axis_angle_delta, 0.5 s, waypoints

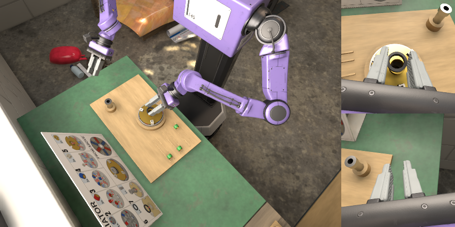R 544 -249 910, 75 15 -64, 20 -98 0, 21. L 493 48 879, 69 -36 -63, -46 -89 0, 34. Base. Camera 791 377 1714, -36 -27 -89, -67 74 5

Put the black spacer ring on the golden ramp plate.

right position: 0.0 0.0 0.0
left position: -0.3 -0.3 -0.9; rotation: -0.40 0.31 -0.86 0.4; gripper: 3.1
base: 0.0 0.0 0.0
